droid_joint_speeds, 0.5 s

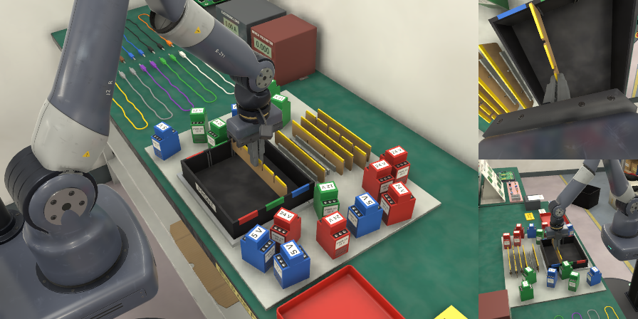R joints -8 39 99 1 43 96, 466 62 79, 0 1 -100, -100 -3 0, 2. Torso joints 511. Base. Camera 81 -622 756, 34 68 -65, 86 -50 -7

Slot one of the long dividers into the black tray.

[0.00, 0.10, 0.00, 0.00, -0.10, 0.00, 0.85, 0.000, 0.000, 0.000, 0.000]
